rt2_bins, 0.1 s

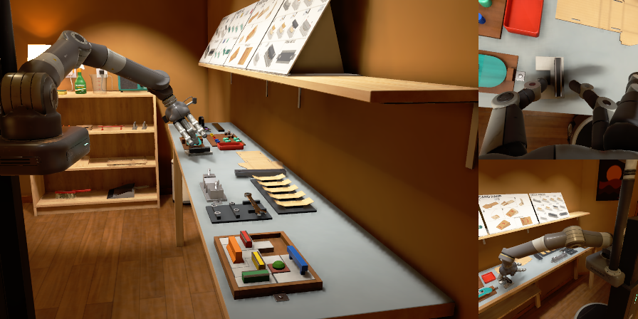R 444 661 67, 51 3 -86, 23 -97 11, 41, tips 0 -33 176, 30 124 157, 0 31 178, -30 125 157. Base. Camera 552 -1150 419, 5 97 -24, 100 -5 1

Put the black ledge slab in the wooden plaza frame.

0 128 128 128 128 128 128 190 128 129 128 128 128 128 128 126 128 128 128 128 128 128 128
